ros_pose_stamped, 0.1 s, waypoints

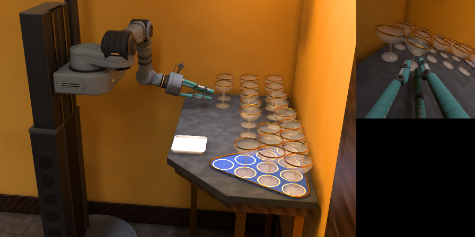R 491 343 62, 95 16 -27, 31 -45 84, 25. Base. Camera 672 -1604 801, -15 90 -40, 99 17 1
pose: {position: {x: 0.4912, y: 0.3430, z: 0.0620}, orientation: {x: 0.654, y: 0.457, z: 0.544, w: 0.261}}
gripper: {position: 0.0254}
base: {forward: 0.0000, left: 0.0000, turn_left: 0.000}

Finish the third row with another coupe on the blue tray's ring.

pose: {position: {x: 0.5314, y: 0.3519, z: 0.0426}, orientation: {x: 0.653, y: 0.459, z: 0.545, w: 0.258}}
